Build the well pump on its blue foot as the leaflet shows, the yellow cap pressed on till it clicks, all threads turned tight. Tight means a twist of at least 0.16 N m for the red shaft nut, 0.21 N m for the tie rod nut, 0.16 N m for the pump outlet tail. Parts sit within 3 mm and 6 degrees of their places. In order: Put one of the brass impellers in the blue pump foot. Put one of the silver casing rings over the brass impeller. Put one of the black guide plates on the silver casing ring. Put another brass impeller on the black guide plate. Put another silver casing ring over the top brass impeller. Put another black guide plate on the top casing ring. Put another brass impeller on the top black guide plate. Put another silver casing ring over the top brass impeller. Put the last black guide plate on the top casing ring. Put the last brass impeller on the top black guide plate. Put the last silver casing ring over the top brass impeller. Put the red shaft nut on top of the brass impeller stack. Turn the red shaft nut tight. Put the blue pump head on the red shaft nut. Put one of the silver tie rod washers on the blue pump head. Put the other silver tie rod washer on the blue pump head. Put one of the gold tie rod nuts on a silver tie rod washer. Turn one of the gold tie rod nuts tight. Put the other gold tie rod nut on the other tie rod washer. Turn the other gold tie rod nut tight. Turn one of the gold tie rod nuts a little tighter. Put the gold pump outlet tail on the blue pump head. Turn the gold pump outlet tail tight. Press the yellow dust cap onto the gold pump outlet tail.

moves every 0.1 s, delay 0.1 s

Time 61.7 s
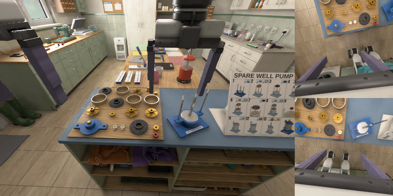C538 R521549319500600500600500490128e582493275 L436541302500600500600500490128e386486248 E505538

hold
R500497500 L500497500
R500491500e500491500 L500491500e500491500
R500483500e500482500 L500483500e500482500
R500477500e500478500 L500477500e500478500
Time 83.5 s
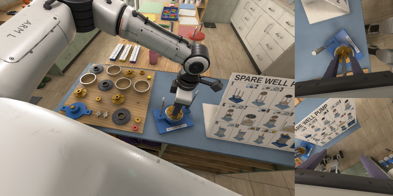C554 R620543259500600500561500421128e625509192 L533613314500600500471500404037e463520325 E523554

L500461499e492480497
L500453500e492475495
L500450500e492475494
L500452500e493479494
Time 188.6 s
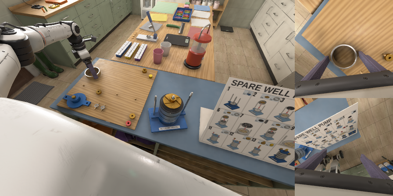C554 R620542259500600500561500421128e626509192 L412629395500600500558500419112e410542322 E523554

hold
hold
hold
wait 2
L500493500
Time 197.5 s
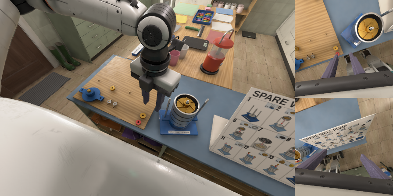C554 R620543259500600500561500421128e626509192 L504594307500600500581500441042e434512326 E523554

L476543503500485500500
L479541504500486500500
L482536503500488500500
L487525502500491500500
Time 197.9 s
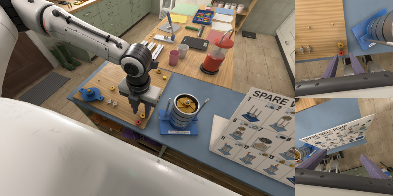C554 R620542259500600500561500421128e626509192 L494612308500600500592500460042e425521326 E523554

L492515502500494500500
L496507501
hold
hold
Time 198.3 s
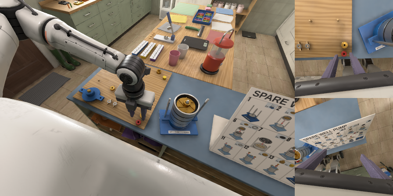C554 R620543259500600500561500421128e626509192 L490618309500600500594500467042e422525326 E523554

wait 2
L500505499
L500511498
L499518497e506507502
L498524496
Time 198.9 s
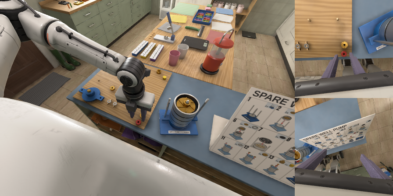C554 R620543259500600500561500421128e626509192 L490620308500600500594500467042e422526327 E523554

L499523497
L500519499
L500513500
L500509500
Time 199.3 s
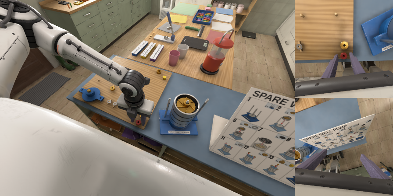C554 R620543259500600500561500421128e626509192 L490630307500600500594500467042e425531327 E523554

hold
hold
L500500500500500500474
hold
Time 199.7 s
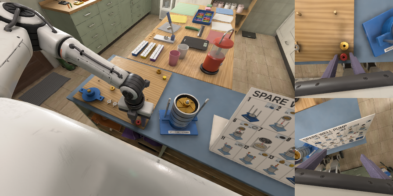C554 R620543259500600500561500421128e626509192 L490632307500600500594500467042e425533328 E523554

hold
hold
hold
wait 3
L500494501
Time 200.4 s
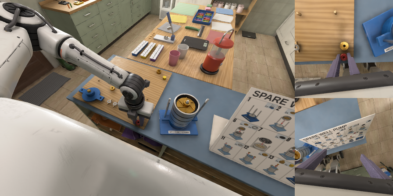C554 R620543259500600500561500421128e626509192 L490632307500600500594500467025e425533328 E523554

L500486501
L500474500
L502466500e498479497
L504466502500498501500
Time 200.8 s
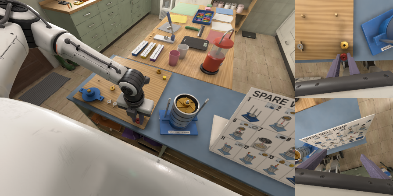C554 R620543259500600500561500421128e626509192 L490626307500600500594499467025e423530327 E523554

L507469504500495501500
L512469508500490500500
L518467511500486500500
L523464512500483500500
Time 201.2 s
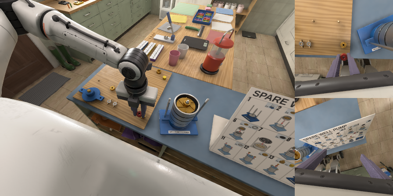C554 R620542259500600500561500421128e626509192 L493611309500600500597500475025e424521326 E523554

L526463512500482500500e518480500
L528463511500482500500e522479499
L529465509500482500500e525480498
L532467506500482500500
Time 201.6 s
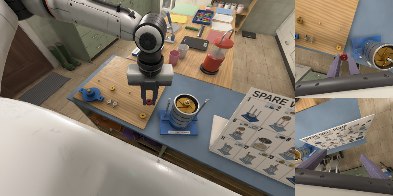C554 R620543259500600500561500421128e626509192 L504595314500600500600500501025e432513326 E523554

L535469504500482500500
L539475500501482500500
L541481496501482499500
L540488492500484499500
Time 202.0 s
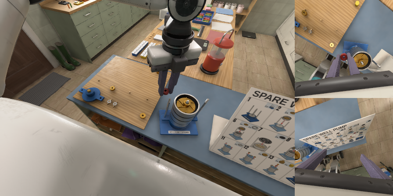C554 R620543259500600500561500421128e626509192 L520582315499600500596501529025e446506324 E523554

L536494491500486499500
L526499492500489499500e525495493
L516501495500493499500
L507500497
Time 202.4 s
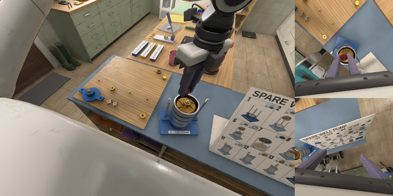C554 R620543259500600500561500421128e625509192 L535579311499600500587501549025e461504321 E523554

hold
hold
L500500501
L500501500
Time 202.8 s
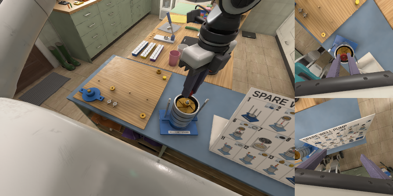C554 R620543259500600500561500421128e626509192 L537579311500600500586500551025e463503320 E523554

L502505496
L504510493
L503513494
L502512496
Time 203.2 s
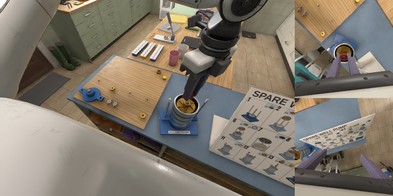C554 R620543259500600500561500421128e626509192 L538582309500600500586500551025e464504320 E523554

L501507498
hold
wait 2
L500501500
hold
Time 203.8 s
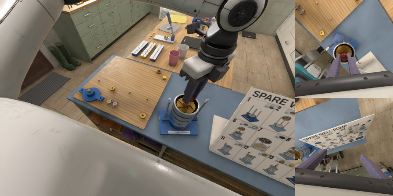C554 R620543259500600500561500421128e626509192 L538584308500600500586500551025e465506321 E523554

L500503500
L500504500501500500500
L500506500
L500506500
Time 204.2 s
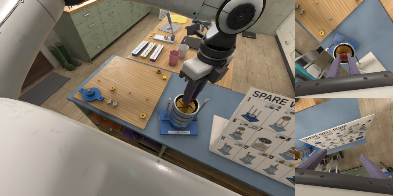C554 R620543259500600500561500421128e626509192 L538586308500600500586500551025e465506321 E523554

L500506500
L500504500
hold
hold
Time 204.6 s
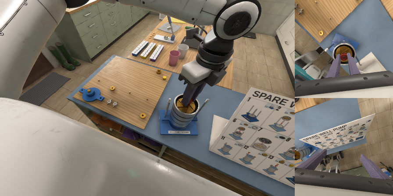C554 R620543259500600500561500421128e626509192 L538588308500600501586500551025e465507321 E523554

L500502500500522500500
L500502500500544500500e500508503
L500502500500552501500
L500502500500553501500
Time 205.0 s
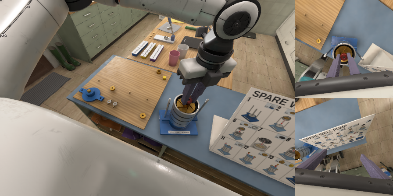C554 R620543259500600500561500421128e626509192 L538588308500600501599500511025e465509322 E523554

L500502500499554500500e500510503
L500502500499554500500
L500502500500553501500
L500502500500553501500e501508502
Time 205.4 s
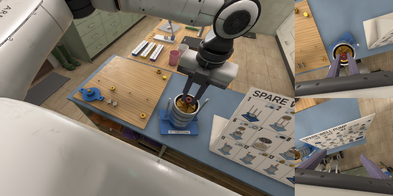C554 R620543259500600500561500421128e626509192 L538587308500600500577500437025e465513323 E523554

L500502501500553500500
L500502501500553500500
L500502501500553501500e500508502
L500502501500553500500
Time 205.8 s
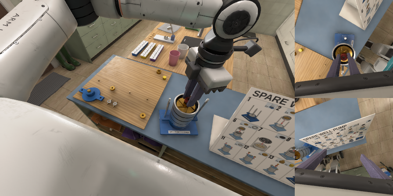C554 R620543259500600500561500421128e626509192 L538587308500600500509500400025e465516324 E523554

L500502501500554500500e501505501
L500502501500554500500
L500502501500553500500
L500502501500553500500
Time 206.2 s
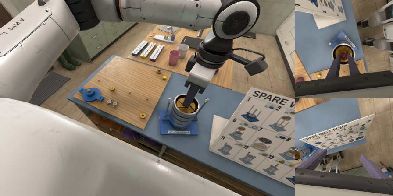C554 R620543259500600500561500421128e626509192 L538588308500600500435500424025e465519325 E523554

L500502501500553500500e500506501
L500502501500553501500
L500502501500553500500
L500502501500553500500e499504501
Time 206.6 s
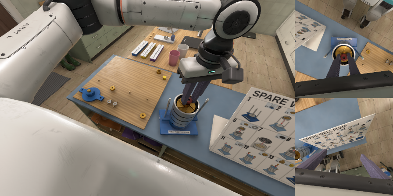C554 R620543259500600500561500421128e626509192 L538587308500600500400500494025e465522325 E523554

L500502501500553500500
L500502501500553500500
L500502501500554500500e502504500
L500502501500554500500
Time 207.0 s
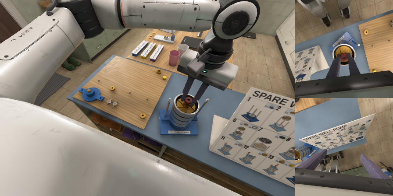C554 R620543259500600500561500421128e626509192 L538588308500600500426500567025e465524326 E523554

L500502501500553500500
L500502501500549500510e502503500
L500502501500532500500
L500502501500513500500
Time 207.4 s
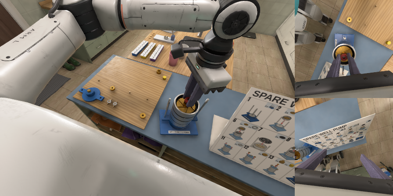C554 R620543259500600500561500421128e626509192 L538588308500600500490500599025e465525326 E523554

hold
hold
hold
hold
hold
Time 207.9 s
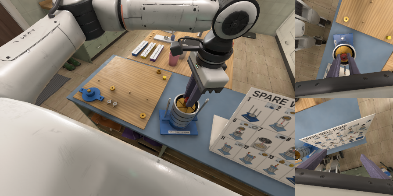C554 R620543259500600500561500421128e626509192 L538588308500600500495500600025e465525326 E523554

hold
hold
hold
L500500500500477500500
L500500500500455500500
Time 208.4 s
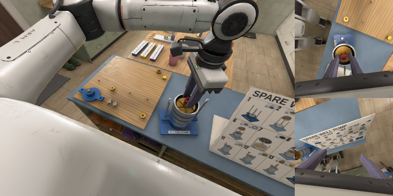C554 R620543259500600500561500421128e626509192 L538588308500600500491500600035e465526326 E523554

L500500500500448500500e501494499
L500500500501447500500
L500500500501447500500
L500500499500447500500
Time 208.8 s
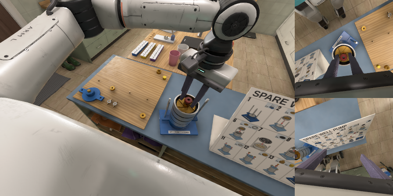C554 R620543259500600500561500421128e626509192 L538588308500600501423499564035e465524326 E523554

L500500500500447500500e500494499
L500500500500447500500
L500500500500447499500
L500500500500447500500e500494499
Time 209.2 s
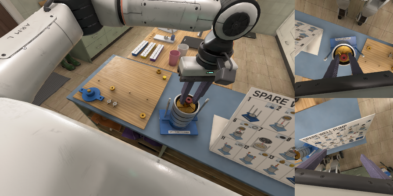C554 R620542259500600500561500421128e626509192 L538588308500600500401500489035e465522325 E523554

L500500500500447500500
L501500500500447500500
L500500501500447500500e499493499
L500500500500447500500
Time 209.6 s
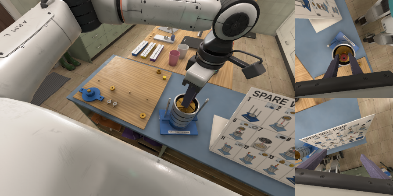C554 R620543259500600500561500421128e626509192 L538588308500600500439500420035e465520325 E523554

L500500499500447500500
L500500500500447500500e500492498
L500500501500447500500
L500500500500447500500
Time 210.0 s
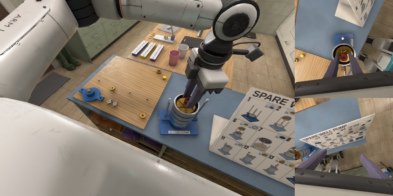C554 R620543259500600500561500421128e626509192 L538588308500600500515500401035e465517324 E523554

L500500500500447500500
L500499500500447500500e499492498
L500500500500447500500
L500500499500447500500e500490497
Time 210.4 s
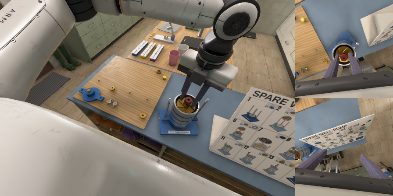C554 R620543259500600500561500421128e626509192 L538588308500600500582500443035e465514323 E523554

L500500500500447500500
L500500500500447500500
L500500500501447500500e500489496
L500500500501447499500
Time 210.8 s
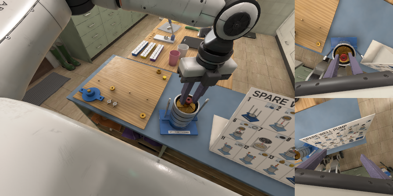C554 R620543259500600500561500421128e626509192 L538588308499600500598501519035e465510322 E523554

L500500500500447499500
L500500500499451500481e501490496
L500500500500470500500
L500500499500494500500
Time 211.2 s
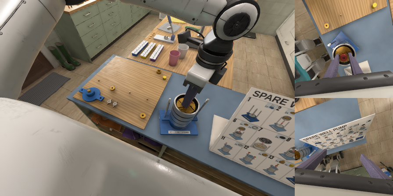C554 R620543259500600500561500421128e626509192 L538588308500600500560500580034e466506320 E523554

L500500501500522500500
L500500501500543500500
L500500501500552500500e498510504
L500500501500554500500
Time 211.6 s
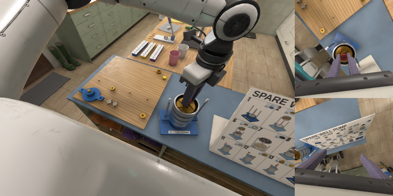C554 R620543259500600500561500421128e626509192 L538588308500600500586500551024e466508321 E523554

L500500501500553500500
L500500501500553500500e500508503
L500500501500554500500
L500500501500554500500
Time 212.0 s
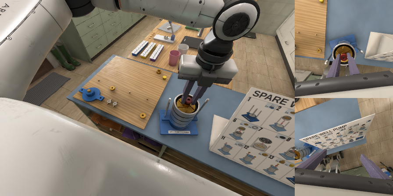C554 R620542259500600500561500421128e626509192 L538588308500600500596500472024e465512323 E523554

L500500501500553500500e500507502
L500500501500553500500
L500500501500553500500
L500500501500554500500e501505501
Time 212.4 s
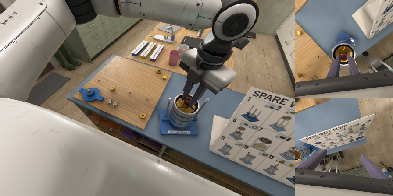C554 R620543259500600500561500421128e626509192 L538588308500600500546500411024e465515324 E523554

L500500501500554501500
L500500501500553501500
L500500501500553500500
L500500501500554500500e500505501
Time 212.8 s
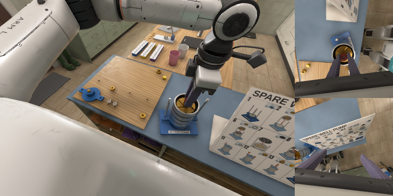C554 R620543259500600500561500421128e626509192 L538588308500600500467500405024e465518325 E523554

L500500501500554500500
L500500501500553500500
L500500501500553500500e500505501
L500500501500554500500
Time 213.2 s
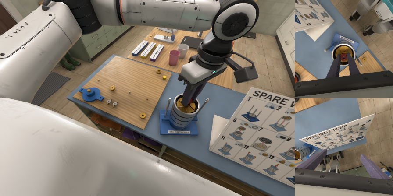C554 R620542259500600500561500421128e626509192 L538588308500600500409500459024e465521325 E523554

L500500500500554501500e502503500
L500500501500553501500
L500500501500553500500
L500500501500553500500e501502500
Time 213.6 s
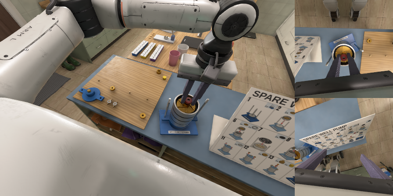C554 R620543259500600500561500421128e626509192 L538588308500600500407500538024e465523326 E523554

L500500501500554500500
L500500501500554500500
L500500501500553500500
L500500501500550500511e500500500
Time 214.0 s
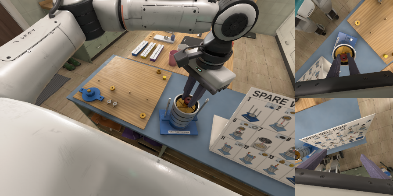C554 R620543259500600500561500421128e626509192 L538588308500600500464500593024e465525326 E523554

L500500501500532500500
L500500501500512500500
hold
hold
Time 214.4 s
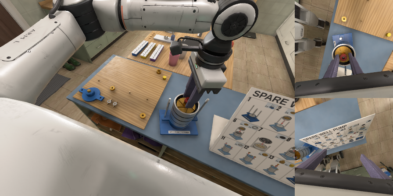C554 R620543259500600500561500421128e626509192 L538588309500600500502500600035e465526326 E523554

hold
hold
L500500499500477500500
L500500499500455500500
L500500500500447500500
